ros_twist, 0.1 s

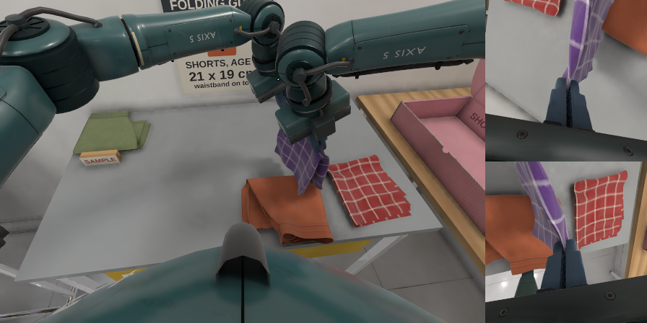R 432 -151 978, 12 -36 -92, 29 -88 38, 3. L 550 -103 977, 12 -36 -93, -31 87 -38, 3. Base. Head 0 50. Camera 106 0 1313, 64 0 -76, 0 -100 0

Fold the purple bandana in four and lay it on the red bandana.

right_twist: {linear: {x: 0.000, y: 0.000, z: 0.000}, angular: {x: 0.00, y: 0.00, z: 0.00}}
right_gripper: {position: 0.003}
left_twist: {linear: {x: 0.000, y: 0.000, z: 0.000}, angular: {x: 0.00, y: 0.00, z: 0.00}}
left_gripper: {position: 0.003}
cmd_vel: {linear: {x: 0.023, y: -0.167}, angular: {z: -0.16}}
head: {pan: 0.00, tilt: 0.00}
